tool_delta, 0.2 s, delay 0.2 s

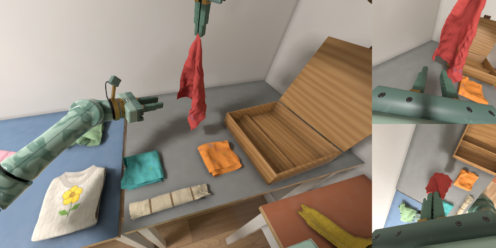R 38 108 456, -3 98 17, 81 13 -58, 2. L -104 327 426, 79 25 55, 57 -1 -82, 29. Base. Head -14 46. Camera 502, 0 72 70, 100 0 0

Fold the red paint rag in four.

R500500499500500500501 L508498545509501498500 B500500500 E501500
